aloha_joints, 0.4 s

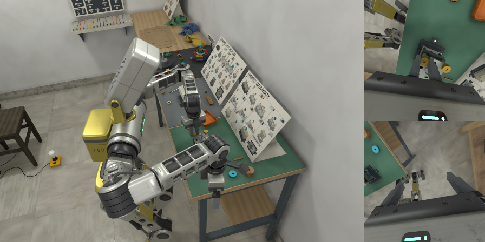R joints -19 128 34 105 -53 89 -147, 379 -309 292, 0 0 -100, 0 -100 0, 110. L joints 87 43 -82 128 -88 96 -162, 327 125 128, 0 0 -100, 92 39 0, 20. Torso joints 386. Base. Camera 309 -805 1055, -3 74 -67, 100 0 -5
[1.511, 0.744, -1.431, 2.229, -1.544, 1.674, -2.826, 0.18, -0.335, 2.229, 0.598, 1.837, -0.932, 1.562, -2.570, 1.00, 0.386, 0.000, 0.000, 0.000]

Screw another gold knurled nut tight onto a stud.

[1.509, 0.744, -1.432, 2.229, -1.547, 1.673, -2.831, 0.32, -0.335, 2.230, 0.598, 1.837, -0.932, 1.562, -2.570, 1.00, 0.386, 0.000, 0.000, 0.000]
